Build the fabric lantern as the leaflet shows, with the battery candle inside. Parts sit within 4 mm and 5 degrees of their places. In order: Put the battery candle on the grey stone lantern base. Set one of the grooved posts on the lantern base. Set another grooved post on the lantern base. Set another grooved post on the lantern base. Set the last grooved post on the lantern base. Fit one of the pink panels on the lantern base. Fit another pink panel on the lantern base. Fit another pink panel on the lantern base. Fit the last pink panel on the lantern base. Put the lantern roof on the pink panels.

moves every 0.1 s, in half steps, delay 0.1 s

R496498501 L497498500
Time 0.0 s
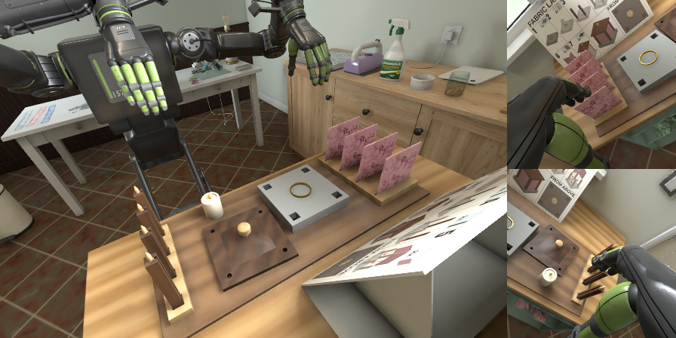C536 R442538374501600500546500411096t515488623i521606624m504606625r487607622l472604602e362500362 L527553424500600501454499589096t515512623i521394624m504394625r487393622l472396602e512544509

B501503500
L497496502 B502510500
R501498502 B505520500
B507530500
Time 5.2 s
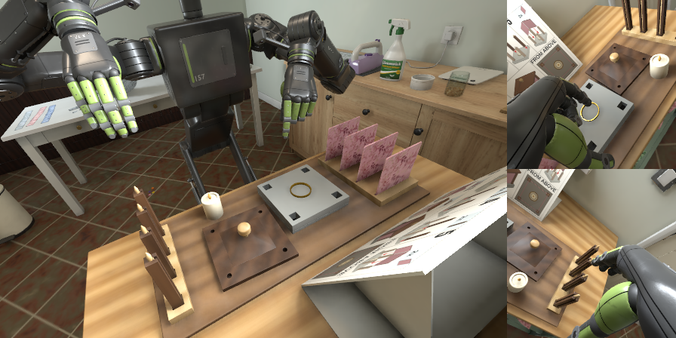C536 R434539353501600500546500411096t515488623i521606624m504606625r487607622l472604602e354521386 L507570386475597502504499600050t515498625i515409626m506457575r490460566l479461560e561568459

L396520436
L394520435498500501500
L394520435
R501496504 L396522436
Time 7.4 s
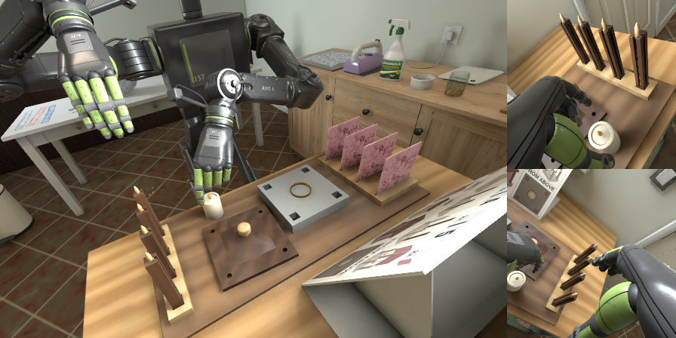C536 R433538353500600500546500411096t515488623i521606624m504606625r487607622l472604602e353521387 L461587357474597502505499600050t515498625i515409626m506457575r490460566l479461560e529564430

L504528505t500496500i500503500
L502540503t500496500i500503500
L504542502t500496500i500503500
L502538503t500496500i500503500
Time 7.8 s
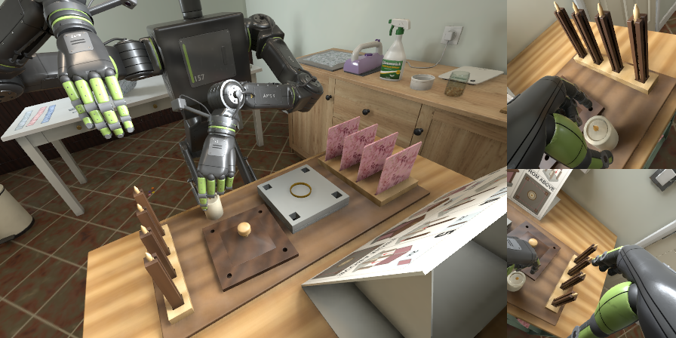C536 R434538353500600500546500411096t515488623i521606624m504606625r487607622l472604602e353521386 L461594357474597502505499600043t515493625i515413626m506457575r490460566l479461560e529567431

L502532503t500496500i500504500
L501518502
L501504502t500497500i500504500
L500498503t500497500i500504500
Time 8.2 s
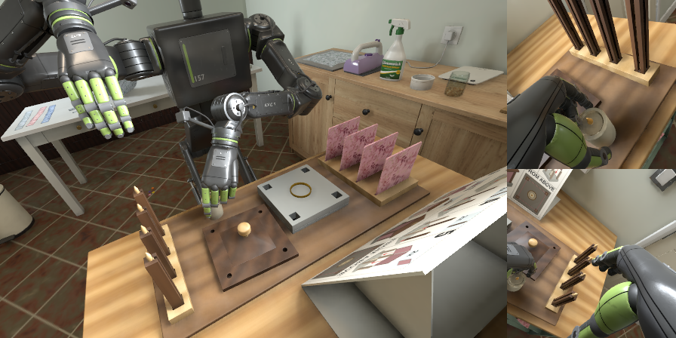C536 R434538353500600500546500411096t515488623i521606624m504606625r487607622l472604602e353521386 L461599357474597502505499600037t515489625i515417626m506457575r490460566l479461560e529570433

Lt500497500i500504500
Lt500497500i500505500
Lt500496500i500505500
Lt500496500i500506500
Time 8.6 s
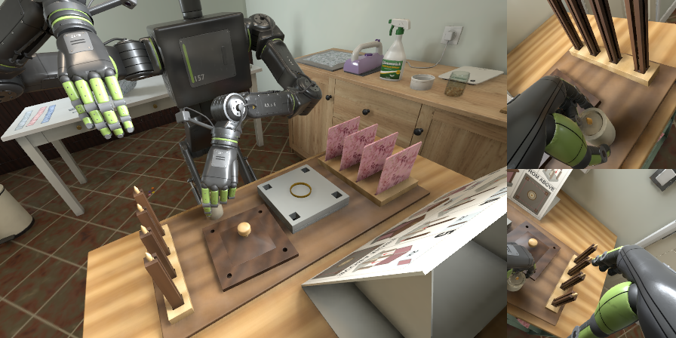C536 R434538353500600500546500411096t515488623i521606624m504606625r487607622l472604602e353521387 L461600357474597502505499600030t515485625i515423626m506457575r490460566l479461560e529570433

Lt500496500i500506500
Lt500496500i500506500
Lt500499500i500502500
Lt500493499i500508498m500500499r500500499l500500499
Lt501486497i502515496m500500497r500500497l501500497
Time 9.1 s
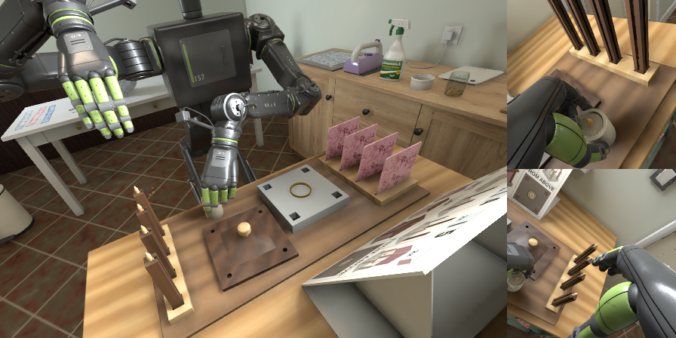C536 R434538353500600500546500411096t515488623i521606624m504606625r487607622l472604602e353521387 L461599357474597502505499600025t515482625i515427626m506457574r490460566l479461560e529570433

Lt501482496i502518495
L502486503m500500497r500500497
L505468504t501481496i501517496m500500497r500500497l501500497
L524456505i502517496m500500497
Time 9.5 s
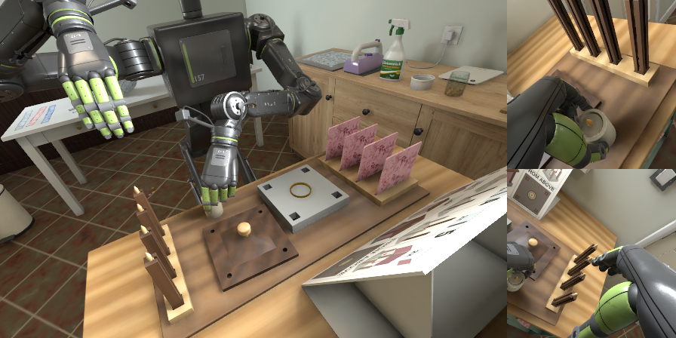C536 R434538353500600500546500411096t515488623i521606624m504606625r487607622l472604602e353521387 L462597357474597502505499600024t515481624i515429625m506457571r490460562l479461557e529569433

L548456506m500500497r500500497
L576460510m500500497r500500497l500500498
L598468513e568482529
L612472515m500500497r500499498l500500498
